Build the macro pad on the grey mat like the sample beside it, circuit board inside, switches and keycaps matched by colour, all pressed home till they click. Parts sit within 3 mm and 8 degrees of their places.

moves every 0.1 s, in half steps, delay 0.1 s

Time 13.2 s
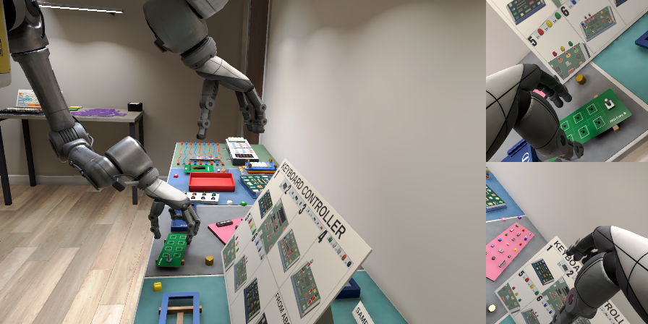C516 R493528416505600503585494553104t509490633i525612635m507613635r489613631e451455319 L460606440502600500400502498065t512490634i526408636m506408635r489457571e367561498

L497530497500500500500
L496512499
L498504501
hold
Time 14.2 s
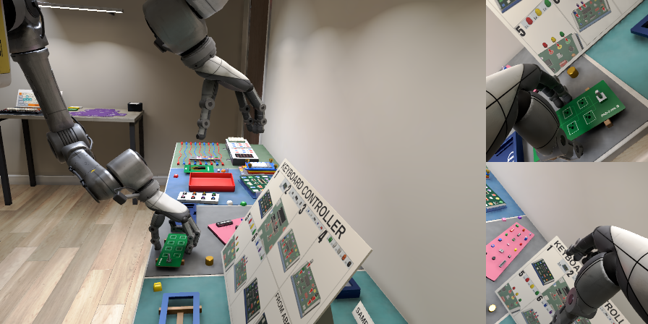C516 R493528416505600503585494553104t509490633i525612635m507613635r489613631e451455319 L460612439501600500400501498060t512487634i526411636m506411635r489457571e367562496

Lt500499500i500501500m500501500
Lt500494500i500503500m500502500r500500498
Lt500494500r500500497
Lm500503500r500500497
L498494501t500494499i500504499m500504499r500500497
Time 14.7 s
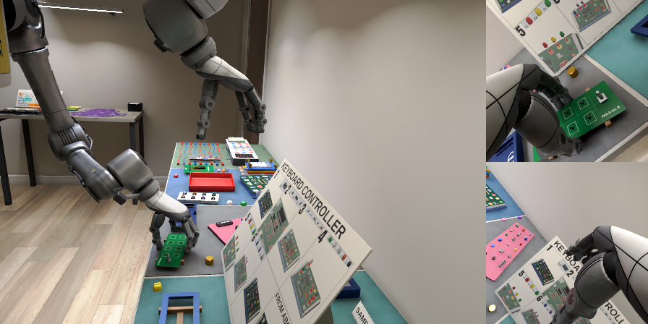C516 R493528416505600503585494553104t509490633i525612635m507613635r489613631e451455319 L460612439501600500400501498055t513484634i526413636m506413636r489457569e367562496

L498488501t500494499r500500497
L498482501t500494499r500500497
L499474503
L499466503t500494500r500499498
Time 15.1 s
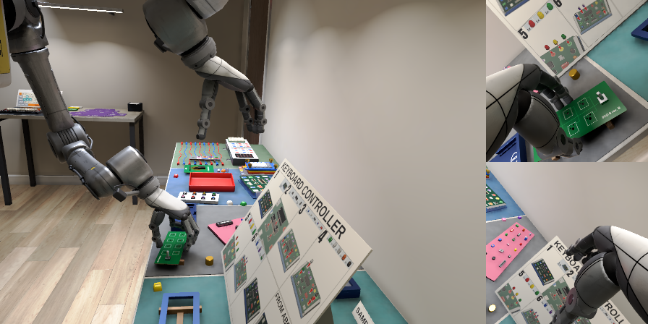C516 R493528416505600503585494553104t509490633i525612635m507613635r489613631e451455319 L460610439501600500400501498054t513485634i526414635m506414635r489457565e367562497

L498456513500498500500
L497444535
L495446567500494500500e495490548
L495458597500492500500
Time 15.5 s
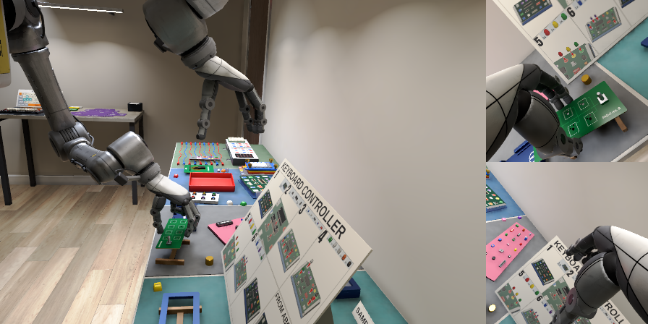C516 R493528415505600503585494553104t509490633i525612635m507613635r489613631e451455319 L460599446502600500400502496054t513485634i526414635m506414635r489456564e366561502

L495476616500490500500
L492490621500492500500
L492496621500492500500t500503500i500498501m500499501r500501506e470478574
L492498621500490500500i500498501e470474574
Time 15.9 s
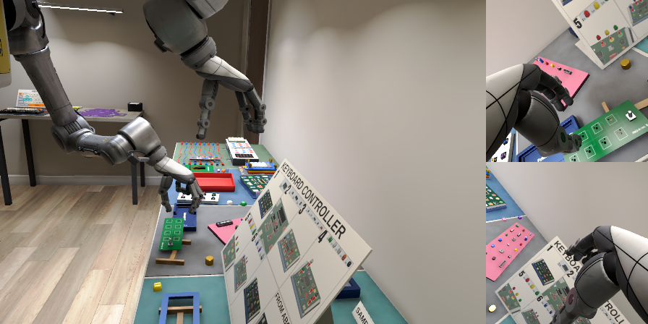C516 R493528416505600503585494553104t509490633i525612635m507613635r489613631e451455319 L459596471501600500401501490048t514480634i526416635m506416635r489456565e360557517

L496498594500492500500r500501506
L497500547
L499498511
hold
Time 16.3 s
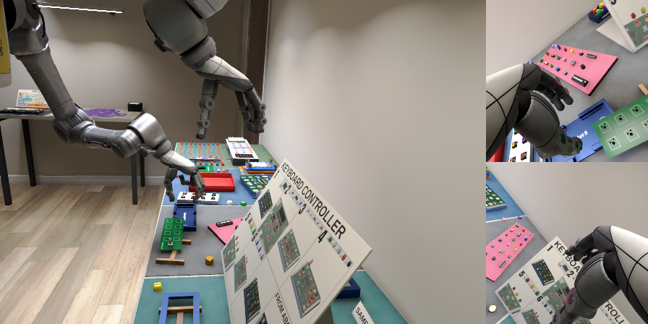C516 R493528416505600503585494553104t509490633i525612635m507613635r489613631e451455319 L459596483501600499401501486052t513483634i526415636m506415636r489457571e356554524

L496500489t500502500i500498500m500498500
L492508463504500501500t499505500i500495500m500494500
L487516430508500499500t499506500i500494500m500494500
L486518401512500498500
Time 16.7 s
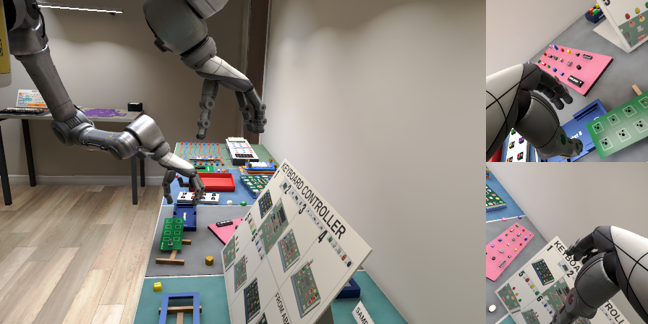C516 R493528416505600503585494553104t509490633i525612635m507613635r489613631e451455319 L458597478501600502401501486059t512487634i526411636m506411636r489457571e357555522

L484520396513500500500e523526425
L488520415511502501500
L490518446506502500500
L494510477
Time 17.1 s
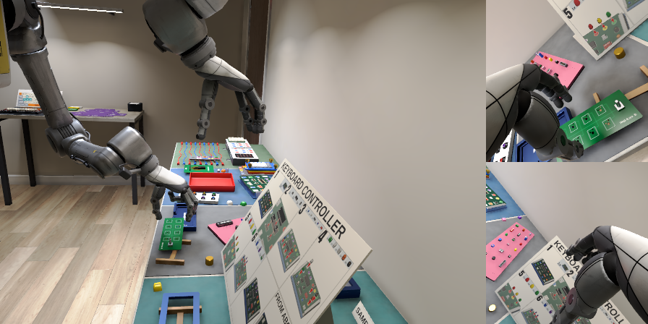C516 R493528415505600503585494553104t509490633i525612635m507613635r489613631e451455319 L456601460502600510401503487064t512490634i526409636m506409636r489457571e360560507

L496504495500500500500
hold
hold
L498522501
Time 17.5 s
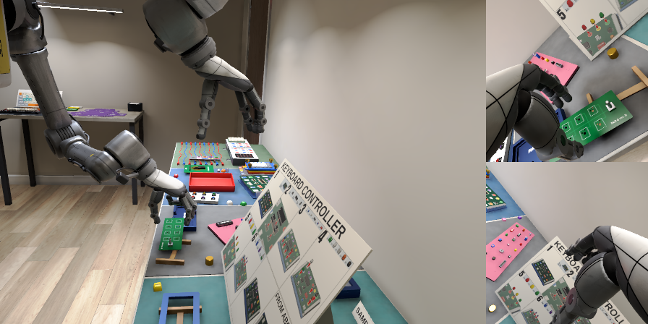C516 R493528416505600503585494553104t509490633i525612635m507613635r489613631e451455319 L455602458502599510401503487064t512490634i526409636m506409636r489457571e360561505

L496544501501500497500
L496546501
L496532501
L499516503
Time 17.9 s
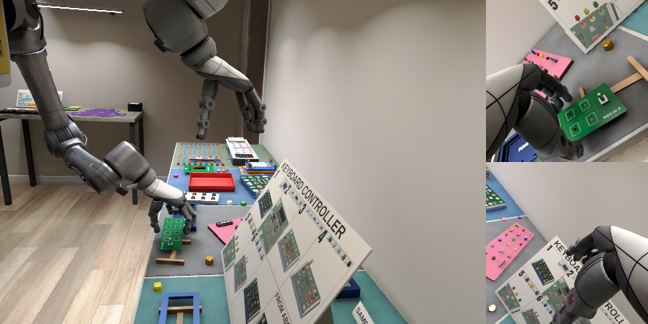C516 R493528416505600503585494553104t509490633i525612635m507613635r489613631e451455319 L455611458502599511401504487064t512490634i526409636m506409636r489457571e359562504

hold
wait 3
Lt500497500i500501500m500502500
Lt501494500i500505500m500505500
Lm500505500
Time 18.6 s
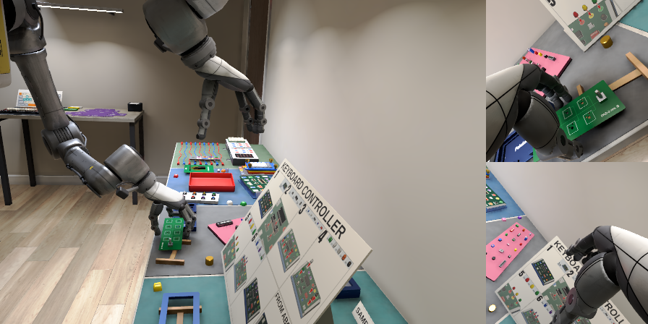C516 R493528416505600503585494553104t509490633i525612635m507613635r489613631e451455319 L455611459503599511401504487062t512488634i526409636m506410636r489457571e358562504

Li500504500
Lt500496500i500501500r500499499
Lt500494499m500502499r500500497
Lt500494499i500502499m500503499
L498494501t500494499i500503499m500504499r500500497
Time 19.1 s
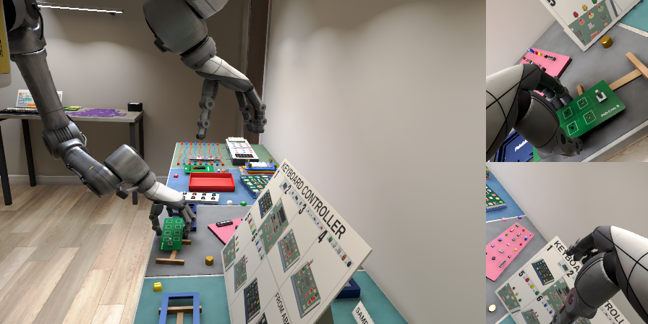C516 R493528416505600503585494553104t509490633i525612635m507613635r489613631e451455319 L455611459503599511401504487055t513484634i526413636m506413635r489457569e358562504

L498490501t500495500r500500497
L498486501t500495500r500500497
L497480499t500494500r500499498
L498470501e512496504
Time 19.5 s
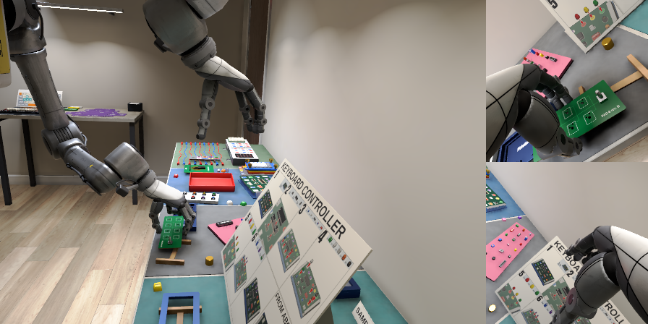C516 R493528416505600503585494553104t509490633i525612635m507613635r489613631e451455319 L455610459503599511401504487055t513484634i526413635m506414635r489457565e358562504

L499462504t500494500r500499499e513494508
L501456521498500501500e509492520
L502458544496498501500e503490533
L505468572494498500500e495484553
